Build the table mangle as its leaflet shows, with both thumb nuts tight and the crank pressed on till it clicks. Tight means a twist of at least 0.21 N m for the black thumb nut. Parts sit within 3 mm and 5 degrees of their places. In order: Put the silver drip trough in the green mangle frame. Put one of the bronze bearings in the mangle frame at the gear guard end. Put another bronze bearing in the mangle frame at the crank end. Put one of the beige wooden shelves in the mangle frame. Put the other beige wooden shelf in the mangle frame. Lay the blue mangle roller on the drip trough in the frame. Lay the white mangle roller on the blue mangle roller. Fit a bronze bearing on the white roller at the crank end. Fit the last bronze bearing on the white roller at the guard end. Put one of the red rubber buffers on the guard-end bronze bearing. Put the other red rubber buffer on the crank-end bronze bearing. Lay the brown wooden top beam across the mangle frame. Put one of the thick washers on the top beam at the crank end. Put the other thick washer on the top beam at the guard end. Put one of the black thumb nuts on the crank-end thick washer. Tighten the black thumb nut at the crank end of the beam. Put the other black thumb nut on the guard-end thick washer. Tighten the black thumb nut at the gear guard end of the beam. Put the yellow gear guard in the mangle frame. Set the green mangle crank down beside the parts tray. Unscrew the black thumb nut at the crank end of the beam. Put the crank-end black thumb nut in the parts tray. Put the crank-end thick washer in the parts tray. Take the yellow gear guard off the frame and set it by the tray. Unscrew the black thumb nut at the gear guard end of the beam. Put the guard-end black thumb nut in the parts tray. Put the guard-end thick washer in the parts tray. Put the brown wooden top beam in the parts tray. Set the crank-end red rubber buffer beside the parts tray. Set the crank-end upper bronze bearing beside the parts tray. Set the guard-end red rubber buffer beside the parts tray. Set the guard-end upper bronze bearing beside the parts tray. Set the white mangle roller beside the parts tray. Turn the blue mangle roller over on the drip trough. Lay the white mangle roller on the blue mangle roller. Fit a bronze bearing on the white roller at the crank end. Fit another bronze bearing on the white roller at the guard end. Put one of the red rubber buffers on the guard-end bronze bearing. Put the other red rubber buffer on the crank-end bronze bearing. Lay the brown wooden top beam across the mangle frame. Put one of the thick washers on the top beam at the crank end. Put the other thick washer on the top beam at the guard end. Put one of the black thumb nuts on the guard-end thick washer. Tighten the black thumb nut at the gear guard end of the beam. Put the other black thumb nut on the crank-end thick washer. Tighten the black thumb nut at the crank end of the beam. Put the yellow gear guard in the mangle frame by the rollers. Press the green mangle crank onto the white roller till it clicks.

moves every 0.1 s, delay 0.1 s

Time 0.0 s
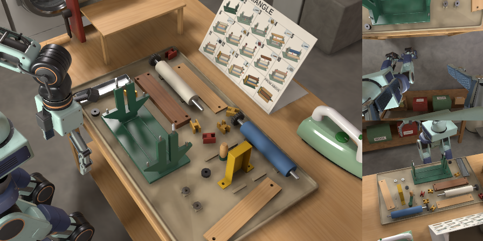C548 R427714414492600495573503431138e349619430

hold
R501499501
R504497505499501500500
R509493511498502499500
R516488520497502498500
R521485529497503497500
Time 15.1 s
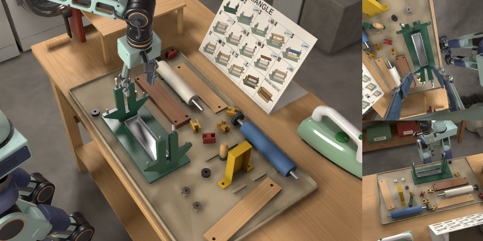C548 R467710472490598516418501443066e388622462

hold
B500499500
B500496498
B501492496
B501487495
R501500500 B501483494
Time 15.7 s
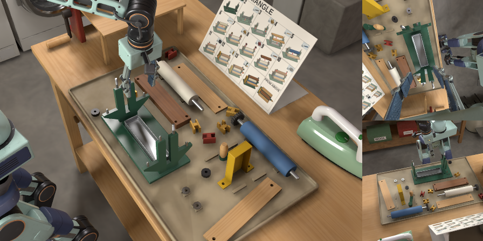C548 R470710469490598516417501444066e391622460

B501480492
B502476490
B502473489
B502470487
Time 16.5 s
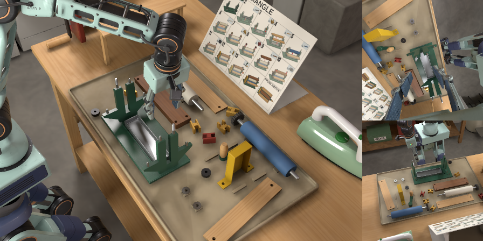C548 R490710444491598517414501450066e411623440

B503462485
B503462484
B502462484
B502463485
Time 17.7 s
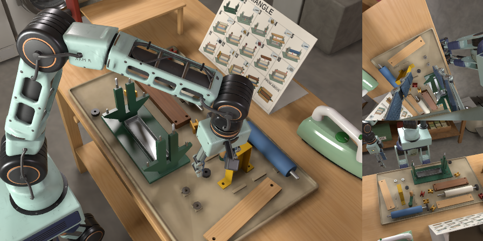C548 R519710400493598518408501460066e440623406

B501491496
B500494498
hold
hold
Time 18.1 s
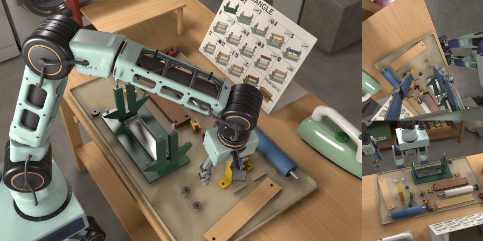C548 R521710397493598518408501461066e441623403

hold
hold
hold
hold
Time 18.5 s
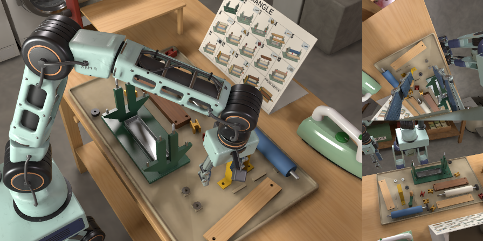C548 R521710397493598518408501461066e441623404

R496498507500499500476
R491497516
R484499529500498500500
R479502539499496500500
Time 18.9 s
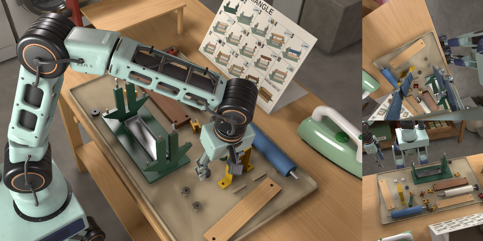C548 R517710404493598518409501459066e437621404

R475504546499495500500
R474504548500495500500
R473504548500495500500
R473504548500496500500
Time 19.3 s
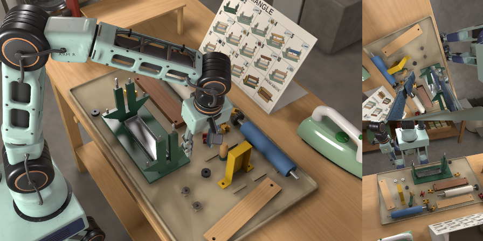C548 R504712427492599515412501452042e427618405

R473504549500496500500
R474504549500495500500
R474504548500495501500
R474504548500495501500
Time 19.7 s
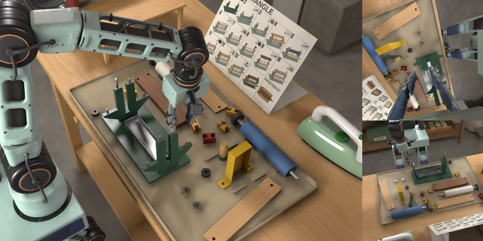C548 R493714448491599513416500446042e421617406

R474504548501495500500
R473504548501495500500
R473504548500496500500
R474504548500496500500
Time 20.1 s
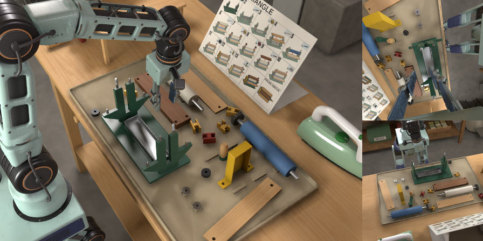C548 R481715469491599512420500440042e421617410

R474504548500495500500
R474504548501495500500
R474504548501496500500
R473504549500495500500
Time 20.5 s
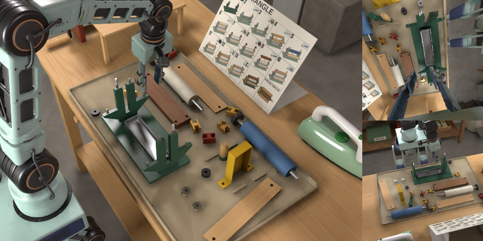C548 R471717487490599511424500435042e423619417

R473504548500495500500
R473504548500495500500
R474506548501495500500
R475511547501496500500
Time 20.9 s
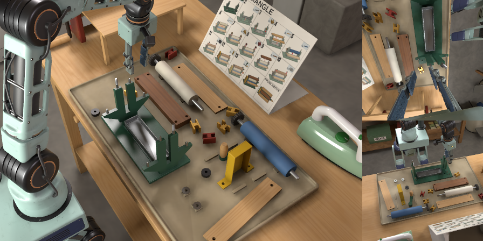C548 R458720510489599509429499429042e426622428

R478522540500496500500
R481534533500495499500
R489545521501495499500
R494551511501495500500
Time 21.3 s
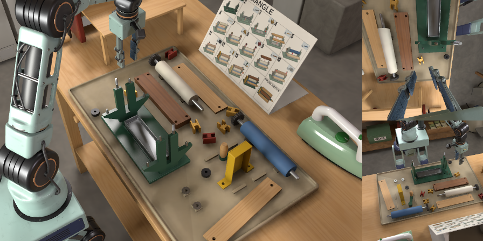C548 R452733522490599508434499425042e429629441

R499552503501496500500
R501548500501496500500
R501538499501497499500
R501529499500498499500
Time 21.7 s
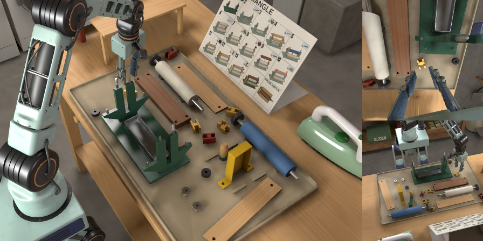C548 R451753523489599507438499421042e434635449

R500518499
R500510499
R500505500
hold
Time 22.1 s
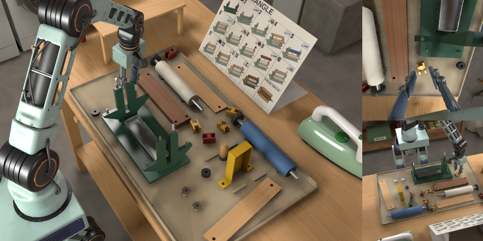C548 R451759523490599507439499421042e435637451

R501501500
hold
R500500500
hold
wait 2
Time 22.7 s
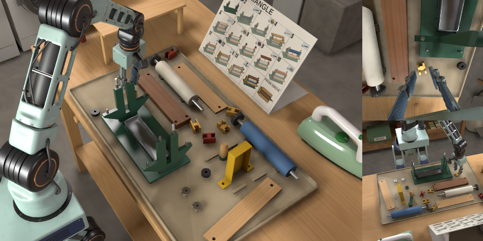C548 R451759523490599507439499421042e435637451

R501508500
R502516501
R502521501
R501519500
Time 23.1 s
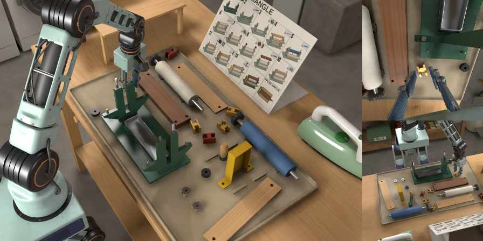C548 R452765523490599507439499421042e436639454

R500513500
R499507500
R500504500
R500502500
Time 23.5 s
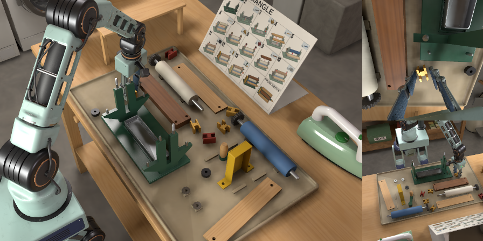C548 R452769523490599507439499421042e437641455

R500501500
R500500500500500500460
R500500500500500500460
R500500500500500500460
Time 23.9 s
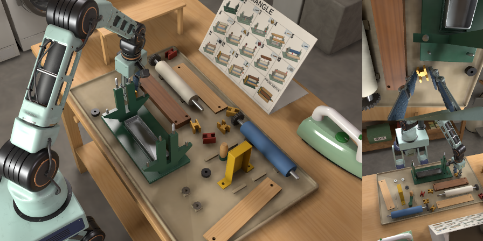C548 R452769523490599507439499421030e437641455

hold
hold
hold
R500499500
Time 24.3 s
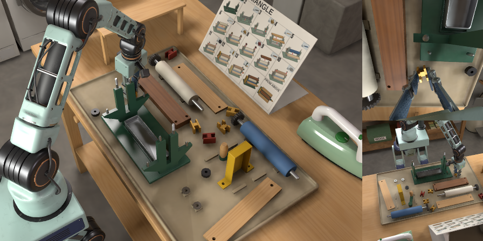C548 R452769523490599507439500421025e437641455

R500494500
R500486500
R500477500500496500500
R500470500500491500500
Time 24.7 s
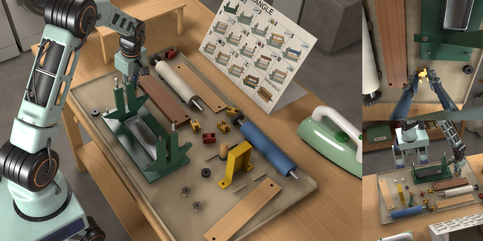C548 R452762523489599507442500418025e436639453

R500463499500486500500
R500459497500483500500
R500457494500482500500
R500457492499482500500
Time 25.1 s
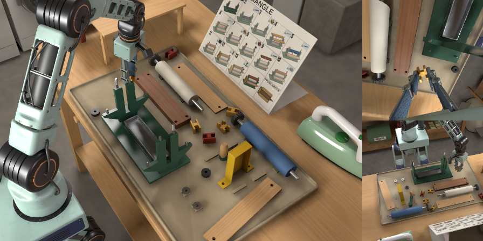C548 R452744521488599505465500406025e434633446

R500457488499482500500
R500459485500482500500
R500460482500482501500
R501461480499482501500
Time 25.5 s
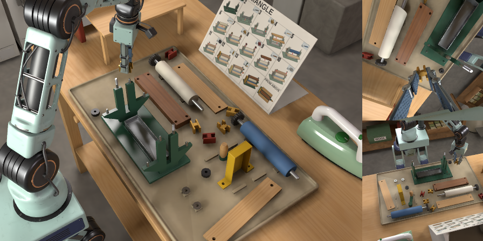C548 R452726514487599502492500400025e431627437

R501461479499482500500
R500462478499482500500
R500462478499481500500
R500463478499481500500
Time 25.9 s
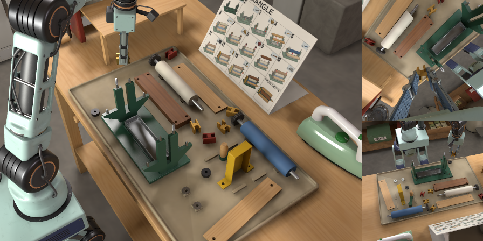C548 R452709505488599498520500402025e427623428

R501468474499482500500
R501479472499482500500
R501506480499482500500
R500531491499482500500
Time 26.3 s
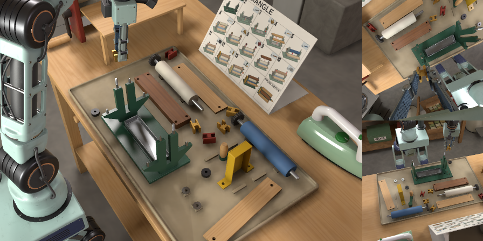C548 R452706495489599494545500411025e423620421

R500542498499485501500
R500539499500489500500
R500532499501494500500
R500524500
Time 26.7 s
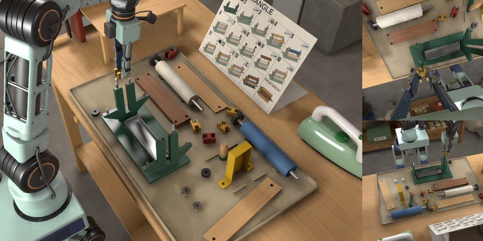C548 R452721495489599492558500418025e426621424

R501515500
R500508500
R500504500
R500502500
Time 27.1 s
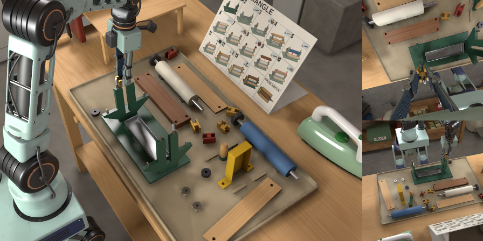C548 R452725495489599493557500418025e427622425

R500501500
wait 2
R500500500
R500502499
R500504499
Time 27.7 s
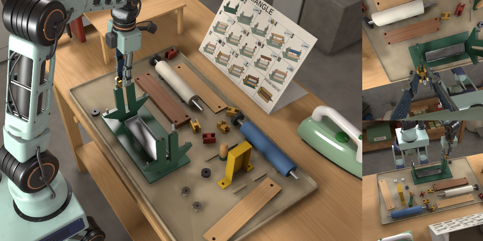C548 R452726495489599493557500418025e428622425

R501505500
R501505500500501499500
R500505500
R500504500
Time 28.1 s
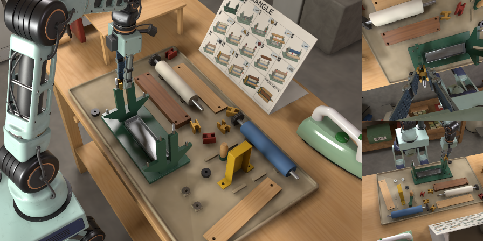C548 R453728495490599493556500417025e428622426

R500505500
R500505500
R501505500
R501503500
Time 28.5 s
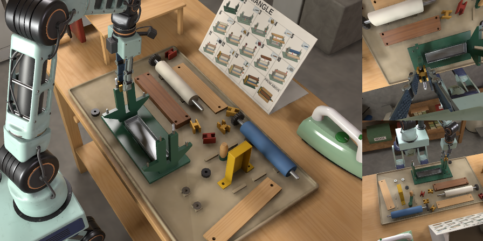C548 R452730495490599493556500417025e429623427

R501502500
hold
hold
hold
R501507500
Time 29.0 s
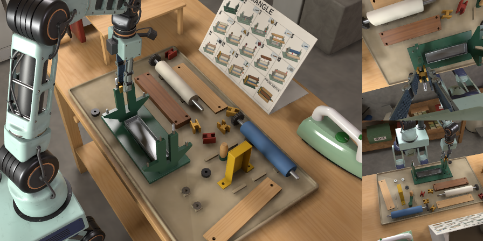C548 R452731495490599493556500417025e429623427

R501515500
R501524500
R501531500
R501535500e514509512
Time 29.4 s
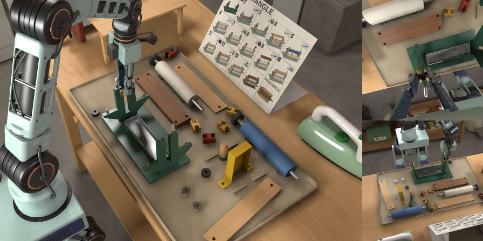C548 R452741495490599493556500417025e431625430

R501534500
R501530500
R501526500
R501519500
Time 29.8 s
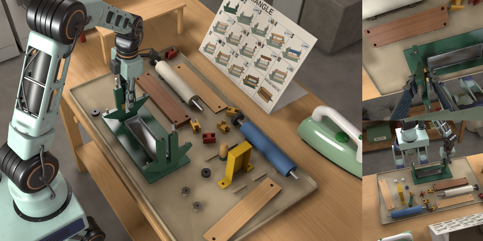C548 R452754495490599493556500417025e437629436

R501511500
R501506500
R501504500500500500515
R501502500500500500513
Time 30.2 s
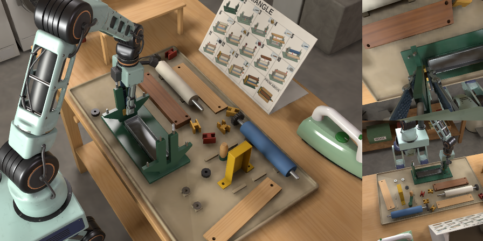C548 R452757495490599493556500417026e438630437

hold
hold
R499497500
R500490500
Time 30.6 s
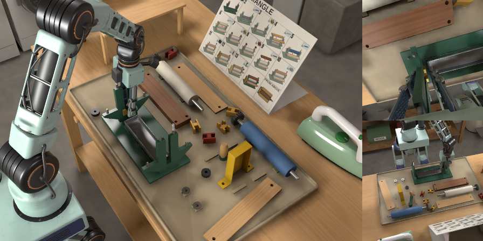C548 R453758495490599493556500417038e438630437

R500479500
R500465500
R500454500
R500449500
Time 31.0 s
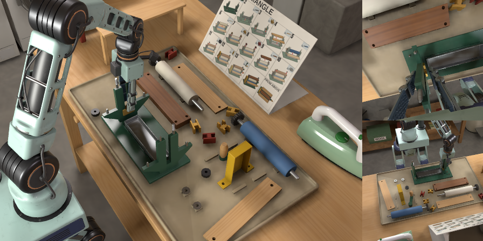C548 R453744495490599493556500417038e433625431

R500448500499499500492
R506452499498494501500
R514457499497488503500
R526470498497484504500
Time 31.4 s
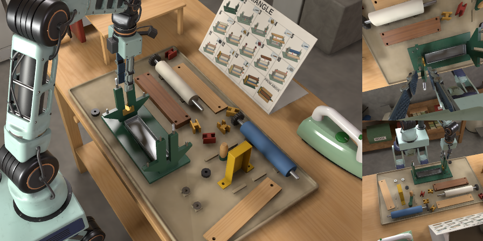C548 R454725495490599492561500421030e429623426

R537482498496483504500
R542495497496482503500
R544503498496481503500
R544507497496482502500
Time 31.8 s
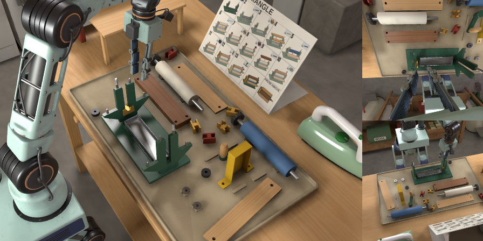C548 R470718494488598484579500439030e439628431

R545509497496482501500
R545509497496481501500
R544508497495482501500
R544508497495482501500
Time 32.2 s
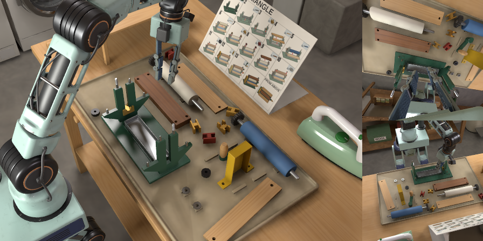C548 R489721493490596475593500463030e451637438

R544508497496482500500
R544507497496482500500
R543508498496482500500
R543511498495482499500
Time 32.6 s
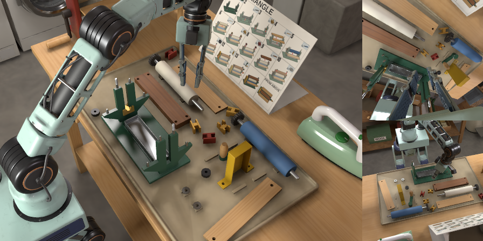C548 R508724491496594467599501489030e460648445

R542515498495481499500
R535523498496481499500
R529531499496482498500
R521537499496482498500
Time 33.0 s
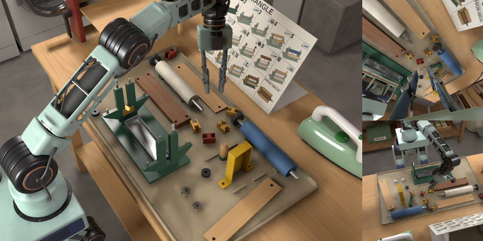C548 R525733490505592461599501517030e466659450

R512541500496482498500
R505540500497483497500
R501537501497484498500
R500529501498488498500e501501500
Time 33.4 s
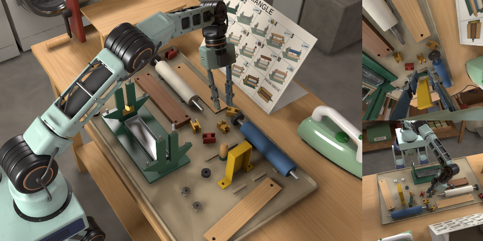C548 R530750490518589459591501541030e467661451

R500522501499491499500
R500514500500495499500
R500508500500498499500
R500505500500499500500
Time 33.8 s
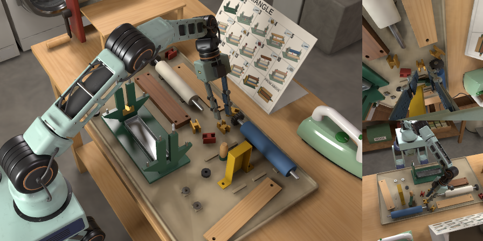C548 R530759490524588459586500552030e467662452

hold
R500501500
hold
hold
R500502499501500501500
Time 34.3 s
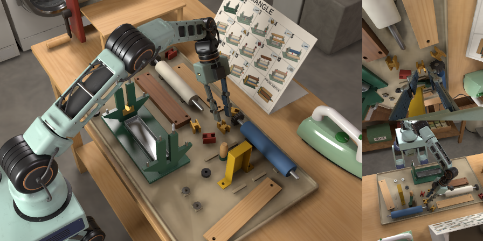C548 R530760490524588460585500552030e467662452

R499504499503500502500
R499507498506499504500
R499509498507499505500
R500512498505499504500
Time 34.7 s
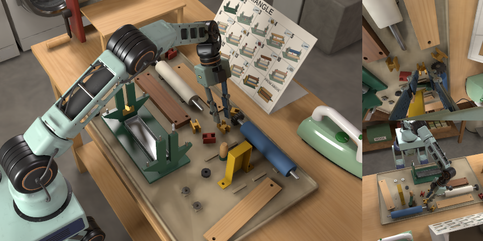C548 R530763489520592467585501553030e469660448

R500513499503500502500
R499510500
R500506500
R500504500
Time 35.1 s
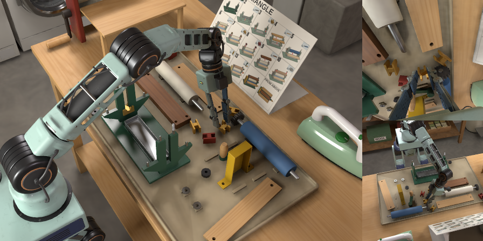C548 R529767489518593469585501553030e471662447

hold
hold
R500500500500500500470
hold
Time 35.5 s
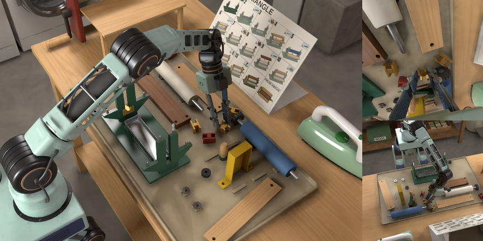C548 R529767489518593469585501553026e471662447

hold
hold
R500499500
R500494500
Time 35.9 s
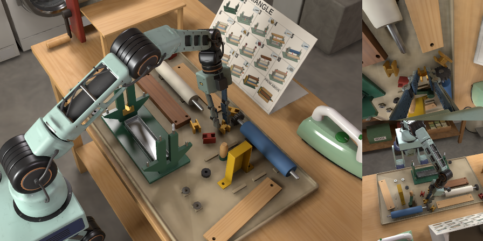C548 R529767489518593469585501553025e471662447

R500486500
R500477500500504500500
R500470500500509500500
R498463499500514500500
